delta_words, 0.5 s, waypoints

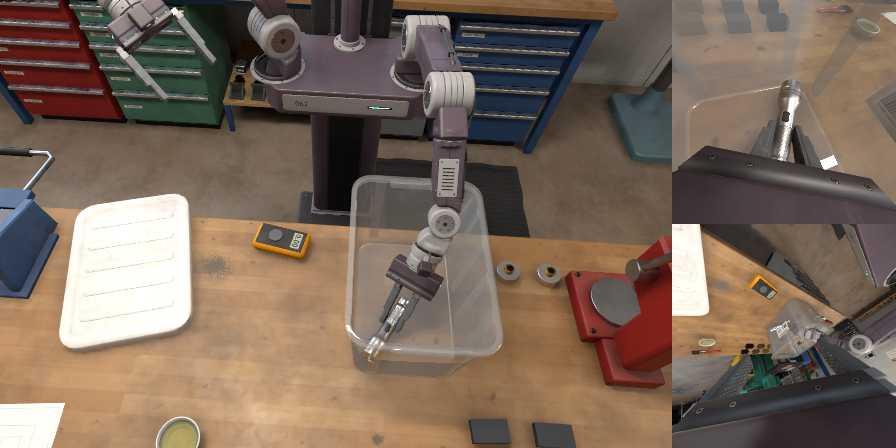R -282 566 736, 64 63 -44, 68 -19 70, 110. L 145 959 392, -36 75 -55, -83 0 55, 29. Camera 993, 2 82 57, 100 -2 0

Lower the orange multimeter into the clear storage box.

R right 0 L down 4 tipaway 0 open 15
